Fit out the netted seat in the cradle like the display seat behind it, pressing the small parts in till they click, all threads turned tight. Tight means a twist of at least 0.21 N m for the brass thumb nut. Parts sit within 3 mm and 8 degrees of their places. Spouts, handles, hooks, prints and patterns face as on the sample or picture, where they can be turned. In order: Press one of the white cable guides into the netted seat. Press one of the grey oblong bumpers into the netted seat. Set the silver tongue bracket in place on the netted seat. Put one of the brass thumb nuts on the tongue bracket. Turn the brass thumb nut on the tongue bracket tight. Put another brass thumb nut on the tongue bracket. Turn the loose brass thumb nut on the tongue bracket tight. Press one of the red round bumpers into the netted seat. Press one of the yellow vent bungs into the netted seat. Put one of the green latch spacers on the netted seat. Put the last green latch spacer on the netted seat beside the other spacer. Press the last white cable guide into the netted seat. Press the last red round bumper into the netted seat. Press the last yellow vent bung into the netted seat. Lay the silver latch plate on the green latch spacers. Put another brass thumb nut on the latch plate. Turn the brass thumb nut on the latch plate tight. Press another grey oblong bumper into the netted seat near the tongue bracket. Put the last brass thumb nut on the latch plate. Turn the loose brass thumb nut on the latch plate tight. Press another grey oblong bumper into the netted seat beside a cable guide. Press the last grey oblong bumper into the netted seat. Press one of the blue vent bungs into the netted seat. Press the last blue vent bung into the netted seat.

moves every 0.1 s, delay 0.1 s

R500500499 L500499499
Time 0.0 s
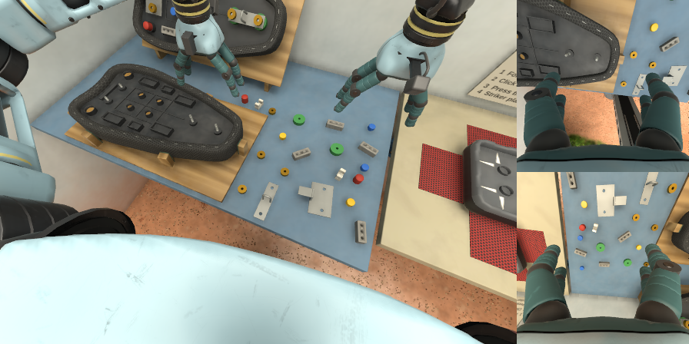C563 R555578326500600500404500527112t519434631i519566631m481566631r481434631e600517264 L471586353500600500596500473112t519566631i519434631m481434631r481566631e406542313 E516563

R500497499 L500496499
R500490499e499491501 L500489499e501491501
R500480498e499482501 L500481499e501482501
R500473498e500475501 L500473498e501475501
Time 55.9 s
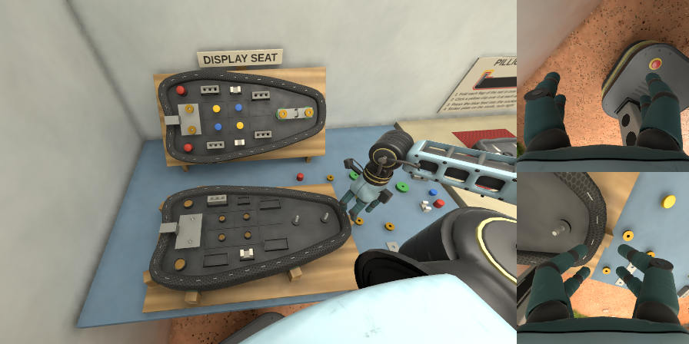C550 R576636329503600495583501555040t519472631i519528631m481528631r481472631e616557272 L427744197500600500554500584112t519566631i519434631m481434631r481566631e428615180 E471550

R583522499499464498500e502494472
R581522498499465498500e500495480
R575521498499468498500e500496486
R562522498500473498500e500499494
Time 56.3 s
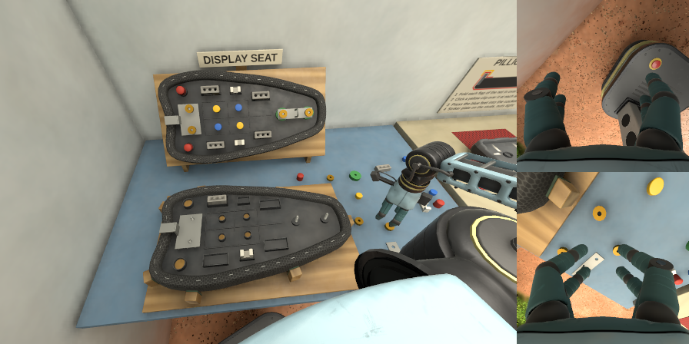C550 R602643328505600495556501583040t519472631i519528631m481528631r481472631e616556265 L427744197500600500554500584112t519566631i519434631m481434631r481566631e428615180 E471550

R543526498500482498500e499501504
R525528499500490498500e500504508
R511524500500495499500
R504517500
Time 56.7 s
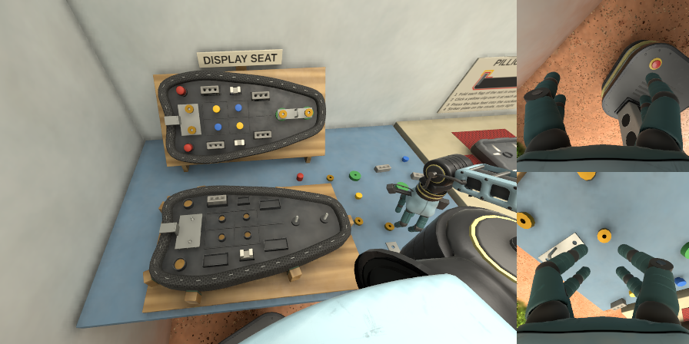C550 R613652328507600496542501591040t519472631i519528631m481528631r481472631e616556266 L427744197500600500554500584112t519566631i519434631m481434631r481566631e428615180 E471550

hold
hold
hold
hold
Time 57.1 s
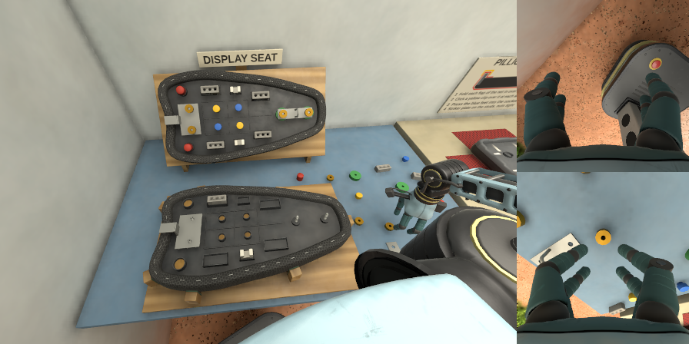C550 R613654328507600496541501591040t519472631i519528631m481528631r481472631e616557267 L427744197500600500554500584112t519566631i519434631m481434631r481566631e428615180 E471550

hold
hold
R498500500
R497500500
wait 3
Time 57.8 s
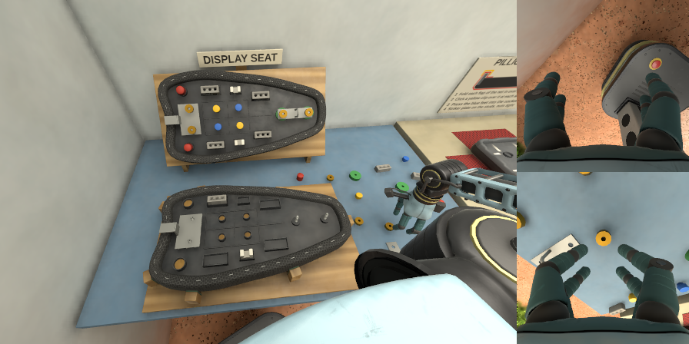C550 R613654328507600496541501591040t519472631i519528631m481528631r481472631e616557267 L427744197500600500554500584112t519566631i519434631m481434631r481566631e428615180 E471550

R499500500
R499504500
R499509500
R499515500
R499520500
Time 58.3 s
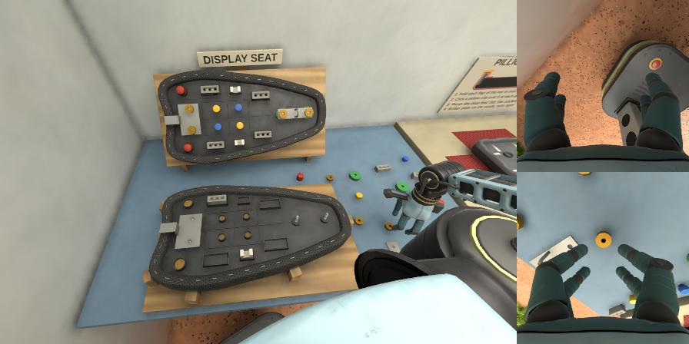C550 R612656328507600496541501591040t519472631i519528631m481528631r481472631e616557268 L427744197500600500554500584112t519566631i519434631m481434631r481566631e428615180 E471550

R500522500
R501521500501499500500
R501518499
R501513499t500506500i500495500m500494500r500506500e498499515
